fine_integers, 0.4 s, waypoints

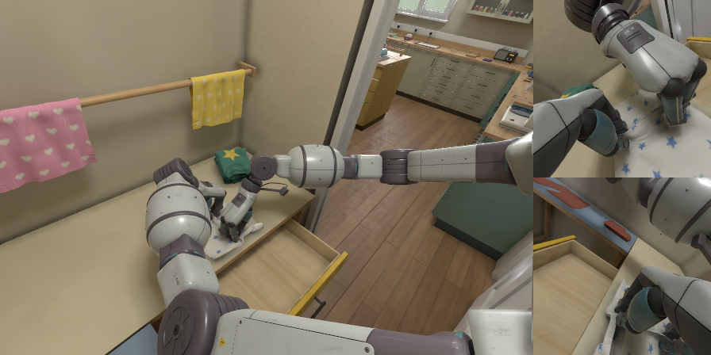R 619 -3 824, 0 3 -100, 2 100 3, 0, tips 20 47 154, 30 64 155, 4 58 153. L 742 -9 824, 0 0 -100, 2 100 0, 0, tips 21 -47 154, 31 -64 155, 6 -61 153. Base. Camera 225 414 1526, 46 -64 -61, -75 -65 12
61870,-317,82415,293,31396,499,0,2020,4734,15357,3016,6393,15534,385,5848,15328,74187,-893,82418,250,31378,-70,0,2096,-4689,15365,3082,-6385,15529,641,-6105,15312,0,0,0

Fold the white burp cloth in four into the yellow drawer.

61952,-352,85871,513,31454,287,36,2606,8691,13440,2807,3489,14137,679,4881,14802,74194,-902,85732,470,31428,-71,0,2640,-8706,13482,2768,-3533,14110,706,-5215,14810,-4,-1,1
